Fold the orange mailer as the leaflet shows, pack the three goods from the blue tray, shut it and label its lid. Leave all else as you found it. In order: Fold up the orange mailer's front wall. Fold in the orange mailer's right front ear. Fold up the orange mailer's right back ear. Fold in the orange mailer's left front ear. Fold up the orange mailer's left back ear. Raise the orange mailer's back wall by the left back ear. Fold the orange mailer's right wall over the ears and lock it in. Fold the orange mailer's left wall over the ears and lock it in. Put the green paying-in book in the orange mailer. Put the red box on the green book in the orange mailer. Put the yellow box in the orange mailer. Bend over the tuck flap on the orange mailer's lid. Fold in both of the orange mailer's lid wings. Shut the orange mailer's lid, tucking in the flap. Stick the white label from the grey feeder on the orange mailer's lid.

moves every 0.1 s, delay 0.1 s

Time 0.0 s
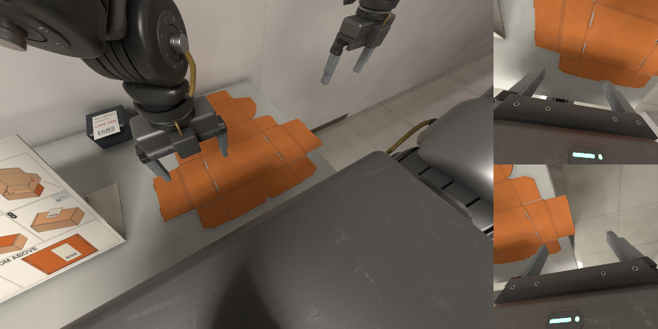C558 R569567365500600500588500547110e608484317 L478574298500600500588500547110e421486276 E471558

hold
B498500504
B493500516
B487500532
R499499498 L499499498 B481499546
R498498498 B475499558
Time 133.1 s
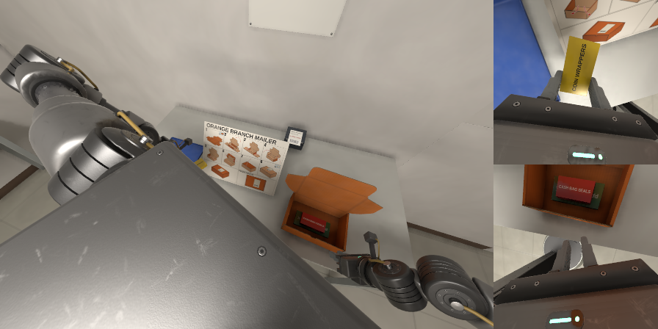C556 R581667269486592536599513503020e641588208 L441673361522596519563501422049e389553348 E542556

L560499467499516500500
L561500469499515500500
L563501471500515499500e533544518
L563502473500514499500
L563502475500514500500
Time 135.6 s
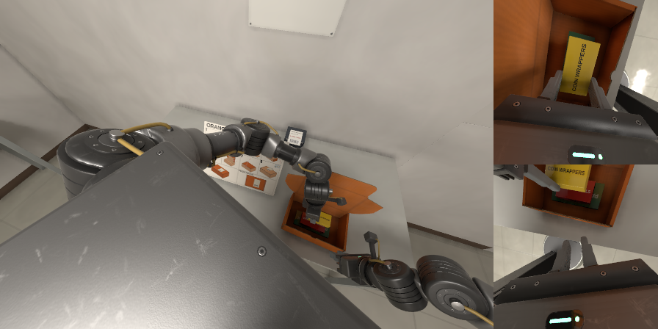C556 R581667269486592536599513503020e641588208 L576679306527596488459500409049e507601348 E542556

L493509503
L486518506
L486527506
L493529504
L498526501
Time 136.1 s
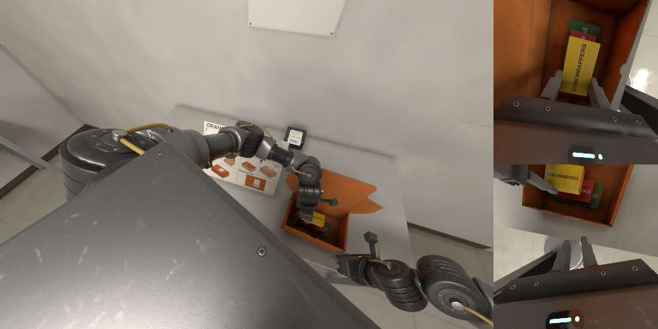C556 R581667269486592536599513503020e641588208 L572688308526596488459500409049e503604348 E542556

L501518499500500500513e500505495
L500510499
hold
hold
hold
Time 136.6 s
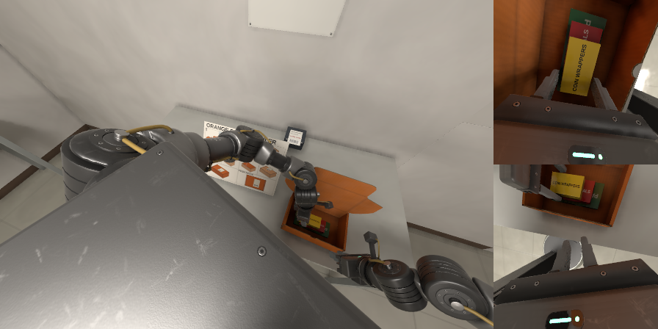C556 R581667269486592536599513503020e640588209 L571694308526596488459500409062e502608346 E542556

hold
hold
hold
L499474500
L493451500500498500500
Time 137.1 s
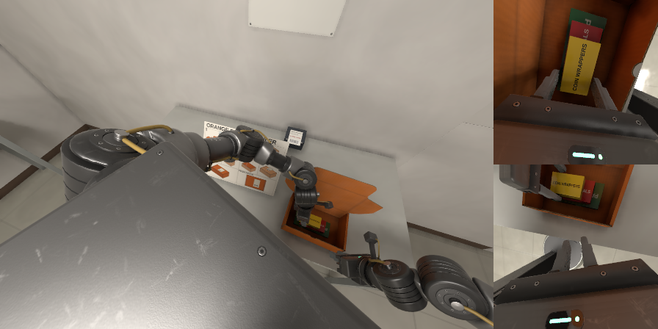C556 R581667269486592536599513503020e641588208 L571694308526596488459500409062e502608346 E542556

L476449503499494499500
L456463505497489499500e464490528
L444474509495485499500e449494529
L440479513494482498500e441495526
L439483515493480498500
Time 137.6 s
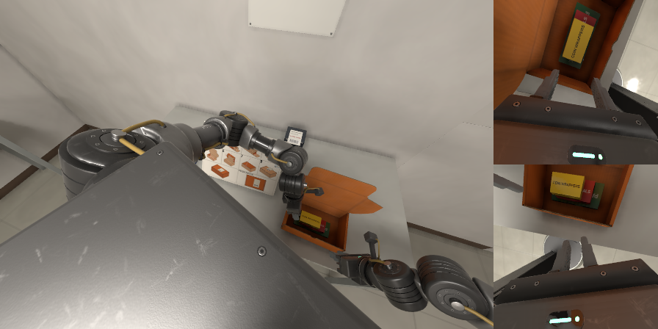C556 R581667269486592536599513503020e641588208 L554673311530595489475496403062e490601358 E542556

L441486515493479498500
L451490512494482499500
L463494507496487499500
L479497503498493499500
L492499501499497500500
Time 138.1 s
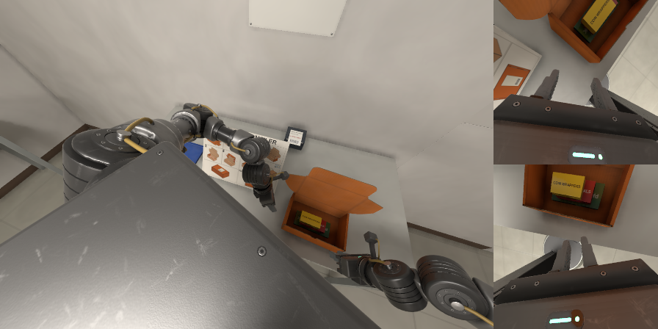C556 R581667269486592536599513503020e641588208 L530668317537592490504488401062e460599366 E542556

hold
hold
hold
B496500505
B484500519
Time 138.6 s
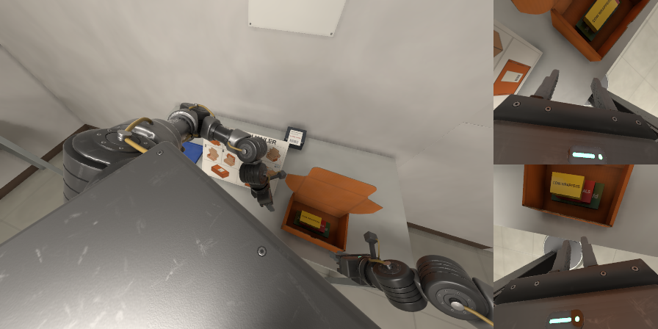C556 R581667269486592536599513503020e641588208 L529667317537593490505487401062e457599366 E542556

B470499538
R496498498 B462498550
L494498497 B461498550
B469499538
B483500519
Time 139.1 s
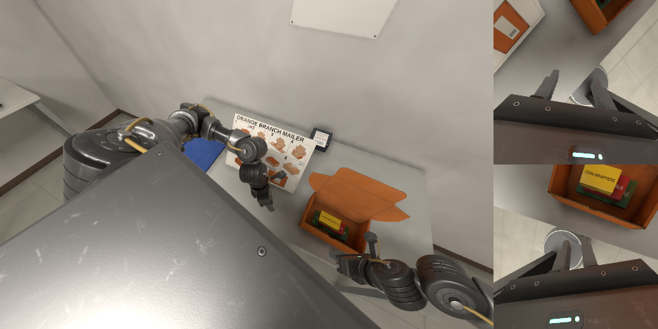C556 R582667269487592536599513503020e644588208 L530667318537592490505487401062e463599368 E542556

R507503502
R507503502 L508502503
hold
hold
hold
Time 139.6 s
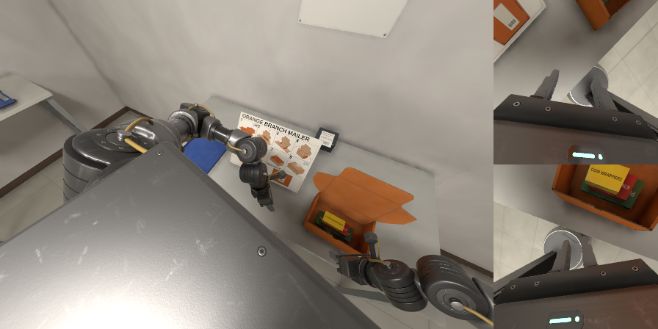C556 R580668268486592535599514503020e639588208 L528668317536593490505487401062e456599365 E542556

hold
hold
hold
hold
hold
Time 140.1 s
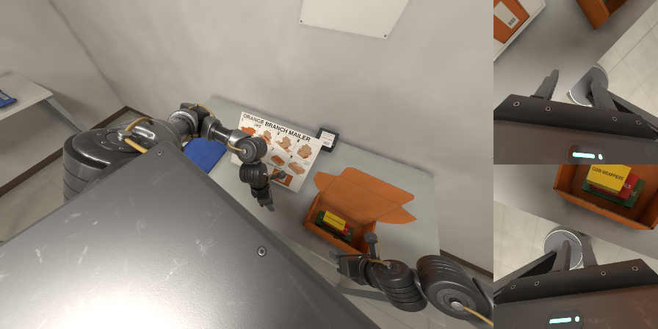C556 R580667269486592536599513503020e640588208 L529668317536593490505487401062e457599366 E542556

hold
E488499
E463498
E430497
E399496
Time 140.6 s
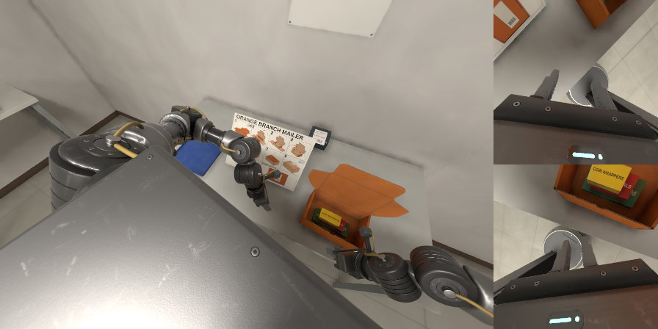C555 R578667275483592534598513512020e643588220 L522668319537593493514487402062e447599361 E537556

E380495
E376494
E389495
E419496
hold
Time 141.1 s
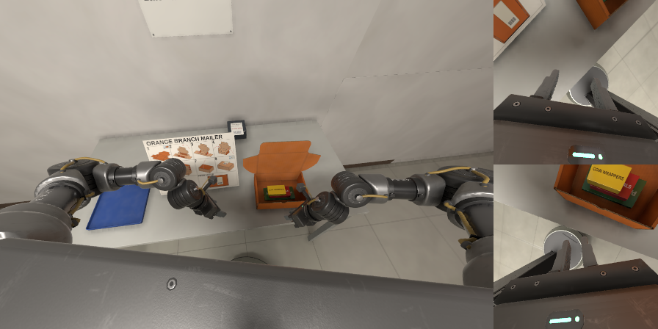C554 R542668311467592519574513566020e627588303 L471668315535593516567487427062e385599307 E502554

hold
hold
hold
hold
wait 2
R496482516497503502479 L504486524504508502500
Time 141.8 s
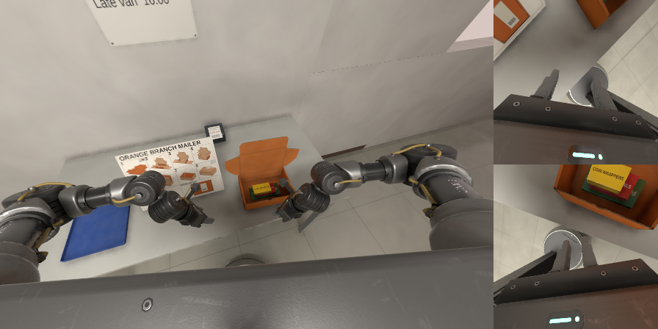C554 R533668314465592515567513573020e619588316 L463668311533593519575487435062e378600293 E496554

R493463533494506504500 L509472548508516504500
R491454545492508505500 L513465562509519505500
R491456546491508504500 L514466562508519505477
R489457545492508504500 L516466561508518505500
R488456544492508505500e491467513 L517466560509517505500
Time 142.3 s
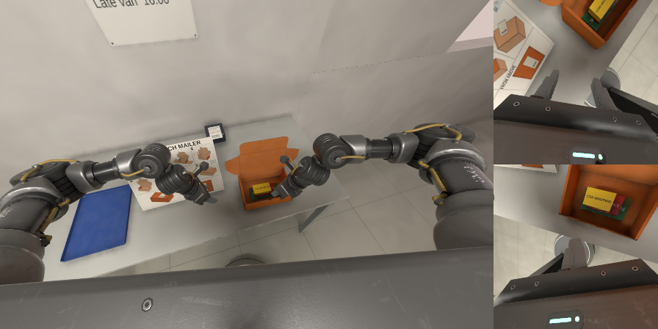C554 R530652330461591509572524565000e618575321 L467656332532592522557499418062e385590306 E496554

R487458544492508505500 L520469559509517504500
R488459546492508505500 L520474558508516504500e530474526
R487461548491509505500 L517489547507513504500
R486463549490510506500 L512504531505509503500
R485466551489511507500 L506508515
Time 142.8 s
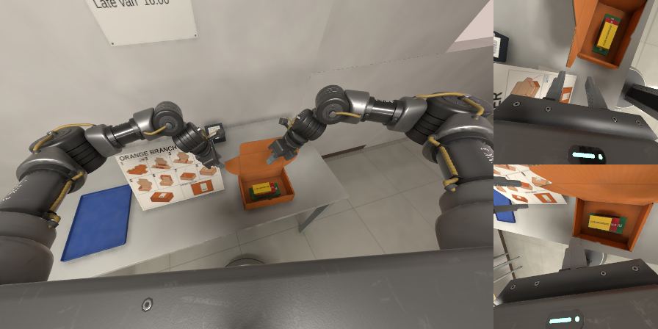C554 R524630353454589502578539549000e612561328 L477643361532591525531515406039e399577320 E496554

R484471550488512507500 L501504505
R486486540489511506500
R490500529491510505500
R496506516
R500504506499502502500
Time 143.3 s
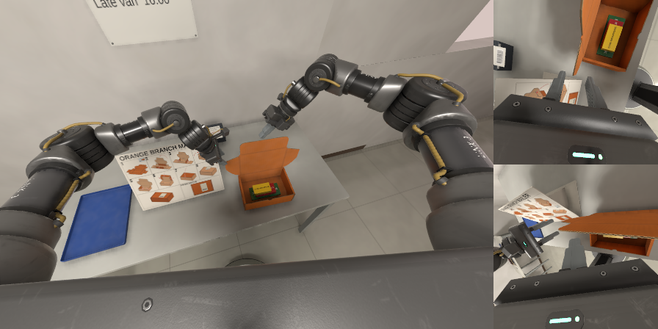C554 R518620375444583495580556524000e599557334 L479645365532591526528517405039e402578321 E496554

hold
hold
hold
hold
hold
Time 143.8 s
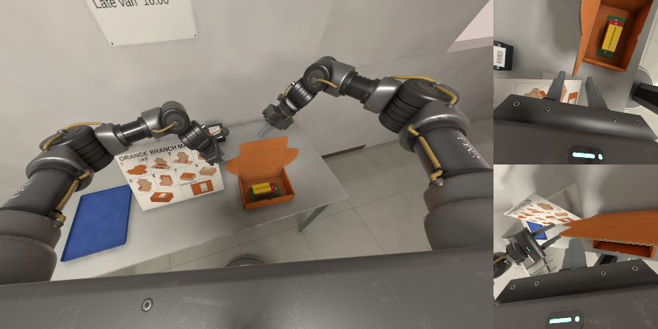C554 R517621377442581495579557522000e598558334 L478645365532591526528517405039e402578321 E496554

R499500501
hold
hold
hold
R500504499
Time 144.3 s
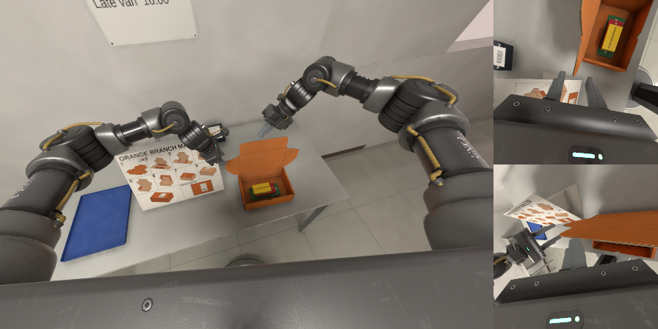C554 R517621377442582495579557522000e598558334 L478645365532591526528517405039e402578321 E496554

R501509498
R502513498
R503513498e503505498
R503509494e507503496
R502503490501500500500
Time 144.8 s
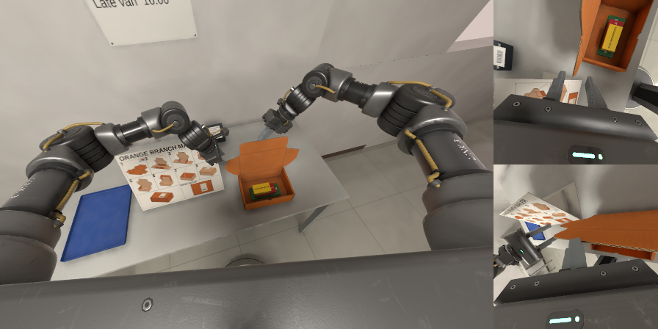C554 R518626376442582495579557522000e598560334 L478645365532591526528517405039e402578321 E496554

R503502484502500500500
R504504480503500501500
R505508477504500501500
R505511478503500500500
R505515479503500500500
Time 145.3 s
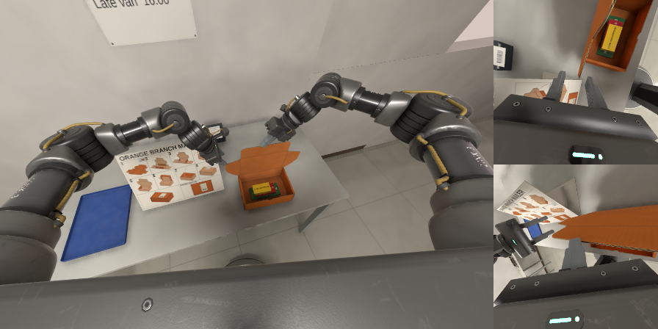C554 R519627368441581500578557525000e607563330 L478645366532591526528517405039e402578321 E496554

R505519480503500500500
R504523482503500500500
R504526485504500500500
R503529487505500500500
R503527490505500501500
